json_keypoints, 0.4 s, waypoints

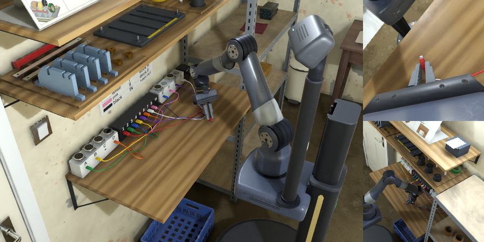R 418 -134 957, -39 26 -88, 57 82 -1, 12. Base. Camera -216 1256 2085, 39 -69 -60, -88 -48 -1
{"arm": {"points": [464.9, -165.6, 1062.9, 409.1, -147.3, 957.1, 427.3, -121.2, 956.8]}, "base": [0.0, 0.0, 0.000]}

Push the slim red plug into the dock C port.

{"arm": {"points": [465.8, -127.6, 1111.1, 423.2, -88.8, 1005.5, 439.2, -76.8, 1005.3]}}
